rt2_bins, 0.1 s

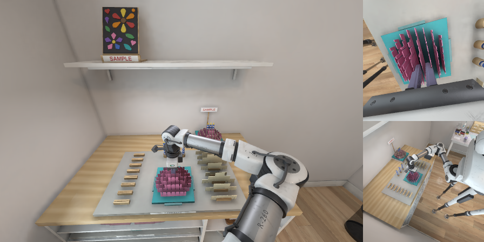R 669 21 103, 0 -1 -100, 100 -1 0, 12. Base. Camera 261 -3 621, 87 -3 -49, -4 -100 0

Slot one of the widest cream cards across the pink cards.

0 129 127 135 128 128 128 226 128 128 128
